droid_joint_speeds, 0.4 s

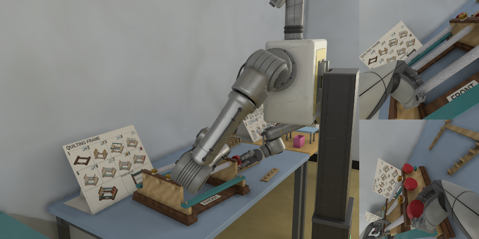R joints -25 51 -15 104 137 -26 12, 362 -303 138, 28 96 0, 79 -22 -57, 40, tips 14 22 134, 26 79 135, 7 78 135, -11 46 60. L joints 27 30 -77 116 -3 -78 73, 456 20 146, 0 0 -100, -96 28 0, 17, tips 16 -34 133, 25 -67 135, 4 -67 135, -11 -47 60. Torso joints 930. Base. Camera -211 1291 739, 48 -85 -22, -87 -49 -3

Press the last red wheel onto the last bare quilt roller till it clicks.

[0.03, 0.00, -0.06, 0.04, -0.03, 0.07, 0.03, 0.76, 0.000, 0.000, -0.002, 0.000, 0.000, 0.000, 0.000, 0.000, 0.000, 0.000, 0.000, 0.000, 0.00, -0.02, 0.00, -0.01, -0.01, -0.01, 0.00, 0.98, -0.003, 0.000, 0.000, 0.000, 0.000, 0.000, 0.000, 0.000, 0.000, 0.000, 0.000, 0.000, 0.000, 0.000, 0.000, 0.000]
